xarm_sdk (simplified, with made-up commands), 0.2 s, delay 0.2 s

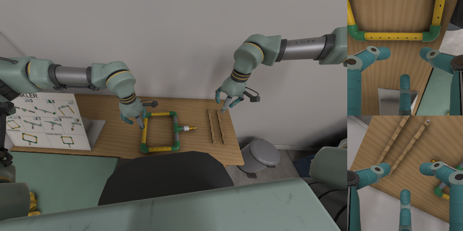R 432 -287 200, 0 0 -100, 8 100 0, 50, tips 0 -33 146, 29 16 146, -28 17 146. L 416 115 159, 2 0 -100, -89 -45 -2, 51, tips 0 33 146, 29 -17 147, -29 -17 146. Base. Head -7 53. Camera 100 -10 601, 60 -7 -80, -12 -99 0
right.set_servo_cartesian([432.0, -287.2, 199.6, -180.0, 0.1, 175.6])
right.set_gripper_position(297)
right.move_thumb(0.0, -33.0, 146.2)
right.move_index(28.7, 16.4, 146.0)
right.move_middle(-28.0, 16.7, 146.2)
left.set_servo_cartesian([416.1, 114.7, 158.9, -179.0, -0.7, -63.3])
left.set_gripper_position(303)
left.move_thumb(0.0, 33.1, 146.5)
left.move_index(28.7, -16.8, 146.9)
left.move_middle(-29.0, -17.1, 146.4)
base.move(0.0, 0.0, 0.0)
head.move(-6.8, 52.7)

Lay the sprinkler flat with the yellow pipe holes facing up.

right.set_servo_cartesian([432.0, -286.9, 199.7, -180.0, 0.1, 175.6])
right.set_gripper_position(296)
right.move_thumb(0.0, -33.1, 146.2)
right.move_index(28.7, 16.6, 146.0)
right.move_middle(-28.0, 16.9, 146.2)
left.set_servo_cartesian([401.9, 222.4, 211.9, -179.9, -0.1, -63.3])
left.set_gripper_position(302)
left.move_thumb(0.0, 32.9, 146.4)
left.move_index(29.1, -16.3, 147.1)
left.move_middle(-29.0, -16.9, 146.5)
head.move(-6.9, 52.7)
